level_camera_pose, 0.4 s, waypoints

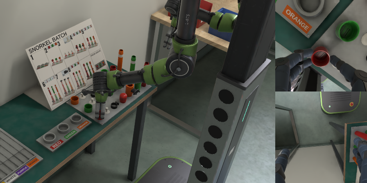R 296 1012 1737, 0 100 -1, -60 0 -80, 126, tips 0 -75 146, 12 74 147, -12 74 147. L -44 1183 1335, 0 100 0, 0 0 100, 33, tips 0 26 146, 12 -24 147, -12 -24 147. Base. Camera 1984, 6 62 79, 99 -10 0
R574753684500600499440500420126t500500500i500500500m500500500 L489796584500600500500500600033t500500500i500500500m500500500 B500500500

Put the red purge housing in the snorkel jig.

L473789571500600499481500598016t500489497i500508498m500509498
